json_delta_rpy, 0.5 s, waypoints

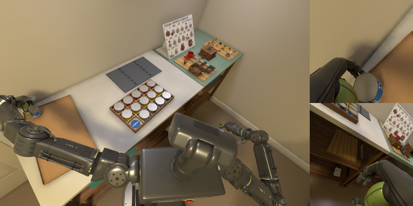R 276 -397 35, 7 5 -100, 92 38 8, 28, tips 15 25 124, 24 68 125, 6 69 125, -10 40 66, -22 39 59. L 426 762 69, -1 0 -100, -92 -38 0, 59, tips 15 -9 124, 24 -84 125, 6 -82 125, -10 -41 57, -22 -41 52. Base. Camera -90 165 851, 59 -14 -80, -7 -99 12

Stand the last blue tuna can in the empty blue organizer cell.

{"right": {"position": {"x": -0.4, "y": -0.6, "z": -0.1}, "rotation": {"roll": 0.1, "pitch": 0.0, "yaw": 0.0}, "grip": 0.30, "thumb": {"thumb_x": -0.2, "thumb_y": -0.3, "thumb_z": -0.3}, "index": {"index_x": 0.1, "index_y": 0.4, "index_z": -0.3}, "middle": {"middle_x": 0.0, "middle_y": 0.1, "middle_z": 0.0}, "ring": {"ring_x": 0.0, "ring_y": -0.3, "ring_z": -0.4}, "little": {"little_x": 0.2, "little_y": 0.1, "little_z": 0.0}}, "left": {"position": {"x": -8.2, "y": -93.9, "z": 39.5}, "rotation": {"roll": 0.2, "pitch": -0.1, "yaw": -12.3}, "grip": 0.46, "thumb": {"thumb_x": 1.0, "thumb_y": -18.1, "thumb_z": -1.9}, "index": {"index_x": -1.0, "index_y": 10.2, "index_z": -0.8}, "middle": {"middle_x": 0.0, "middle_y": 8.0, "middle_z": -1.5}, "ring": {"ring_x": -0.5, "ring_y": -0.5, "ring_z": -0.5}, "little": {"little_x": 0.2, "little_y": -0.4, "little_z": -0.5}}}
